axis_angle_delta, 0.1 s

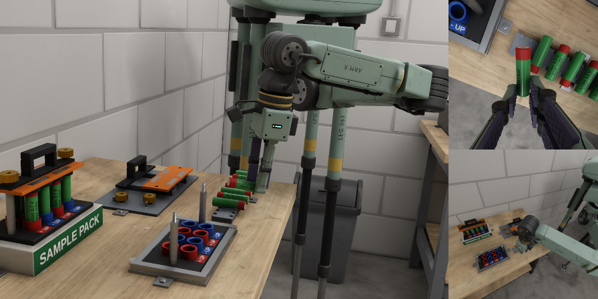R 652 -227 876, -4 -9 -99, -100 -3 5, 17. Base. Camera 1518 -432 1165, -96 15 -25, 14 99 6

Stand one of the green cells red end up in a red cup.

position: -1.2 -0.9 0.2; rotation: 0.04 0.12 0.99 25.7; gripper: 1.0
base: 0.0 0.0 0.0
